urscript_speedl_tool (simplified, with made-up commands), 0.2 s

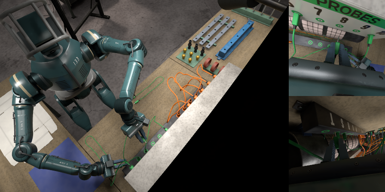R -206 1039 186, 82 50 28, -33 0 94, 11. L -85 833 254, 29 87 -39, -68 -10 -73, 11. Base. Camera 1134, -8 86 50, 100 9 0

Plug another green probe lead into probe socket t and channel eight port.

right: speedl(in_tool([-0.025, -0.088, 0.046, 0.05, -0.03, 0.01]), a=5)
right: rq_move(254)
left: speedl(in_tool([0.032, -0.001, 0.127, 0.22, 0.10, 0.17]), a=5)
left: rq_move(254)
set_base([0.000, 0.000, 0.00])
